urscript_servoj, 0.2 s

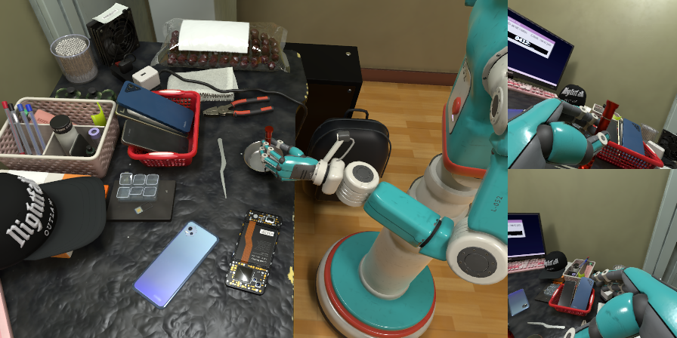R joints 84 44 -37 91 -89 71 -128, 422 -95 344, -5 79 -61, 99 10 5, 63, tips 10 -8 81, 14 69 82, 3 70 83, -8 70 80, -19 69 68. L joints -5 28 -14 115 108 22 -12, 382 149 121, 80 -60 -7, -59 -76 -28, 6, tips 13 -26 81, 13 -43 84, 2 -40 83, -8 -38 80, -14 -26 40. Torso joints 298. Camera 300 585 632, 15 -59 -80, -96 -27 2
servoj([1.4638, 0.7730, -0.6518, 1.5801, -1.5514, 1.2462, -2.2360]) # right
rq_move(0) # right
set_thumb([0.010, -0.008, 0.081]) # right
set_index([0.014, 0.069, 0.082]) # right
set_middle([0.003, 0.070, 0.083]) # right
set_ring([-0.008, 0.070, 0.080]) # right
set_little([-0.019, 0.069, 0.068]) # right
servoj([-0.0932, 0.4851, -0.2495, 2.0102, 1.8807, 0.3904, -0.2094]) # left
rq_move(231) # left
set_thumb([0.013, -0.026, 0.081]) # left
set_index([0.013, -0.043, 0.084]) # left
set_middle([0.002, -0.040, 0.083]) # left
set_ring([-0.008, -0.038, 0.080]) # left
set_little([-0.014, -0.026, 0.040]) # left
set_torso([0.298])

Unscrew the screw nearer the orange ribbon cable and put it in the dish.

servoj([-0.1256, 0.5186, -0.2295, 2.0517, 1.9142, 0.3994, -0.2190]) # left
rq_move(255) # left
set_thumb([0.011, -0.039, 0.075]) # left
set_index([0.013, -0.032, 0.081]) # left
set_middle([0.003, -0.035, 0.081]) # left
